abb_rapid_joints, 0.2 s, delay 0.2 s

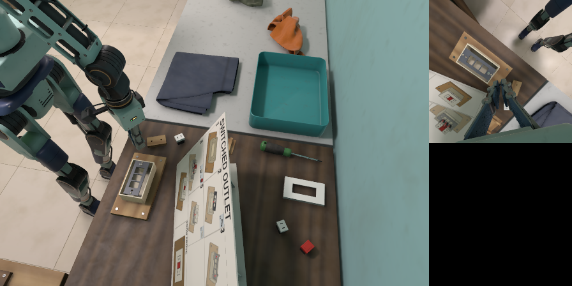R joints 34 43 23 108 -28 35 -50, 485 -129 923, 0 0 -100, -84 55 0, 7. Torso joints 456. Base. Camera 823 -512 1601, -15 53 -83, 97 26 -1
MoveAbsJ [34.5,43.0,23.5,107.9,-28.2,34.8,-49.9], vmax, fine, tool0;
g_MoveTo 7.3;
Set_torso [455.9];
Set_base [0.0,0.0,0.0];

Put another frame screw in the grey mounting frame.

MoveAbsJ [45.5,47.6,32.5,103.6,-37.7,39.9,-81.1], vmax, fine, tool0;
g_MoveTo 0.0;
